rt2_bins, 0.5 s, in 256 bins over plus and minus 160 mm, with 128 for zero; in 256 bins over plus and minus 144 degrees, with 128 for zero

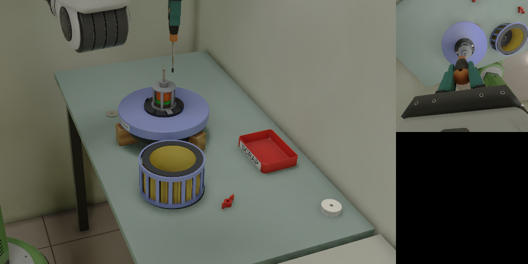R 344 510 377, -2 -1 -100, 38 -92 0, 30. Base. Camera 760 -981 998, -18 82 -54, 97 24 3

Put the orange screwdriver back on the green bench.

0 210 90 113 128 128 116 198 128 128 128
